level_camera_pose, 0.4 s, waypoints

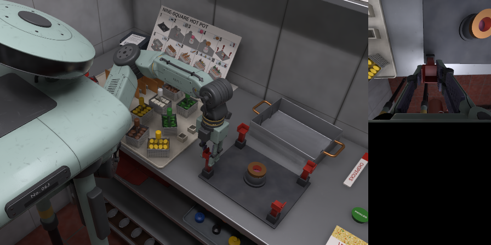R 112 834 783, 0 100 0, 75 -1 -66, 29. Base. Camera 945, 3 66 75, 100 -4 0
R528709446500600500575499434029 B500500500

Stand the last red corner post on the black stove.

R528711446500600500575499434021
